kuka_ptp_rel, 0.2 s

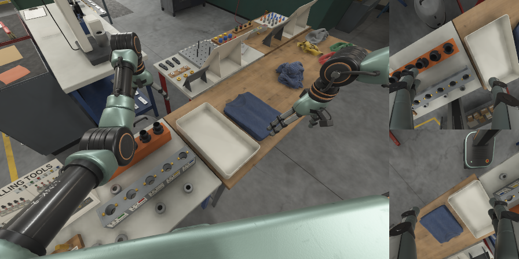R joints -17 117 123 -77 61 124, 394 -395 421, 0 0 -100, 0 100 0, 126, tips 0 -75 146, 12 74 147, -12 74 147. L joints 56 -13 56 -3 -112 100, 646 98 379, -1 -8 -100, 0 -100 8, 126, tips 0 75 145, 12 -74 147, -12 -74 147. Torso joints 924. Base. Camera 126 -14 875, 56 -9 -82, -16 -99 0

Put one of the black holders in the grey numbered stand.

R: PTP_REL {A1 0.05, A2 -0.30, A3 -0.08, A4 -0.18, A5 0.20, A6 -0.07}
L: PTP_REL {A1 -4.55, A2 6.20, A3 5.92, A4 4.94, A5 -0.46, A6 -4.70}
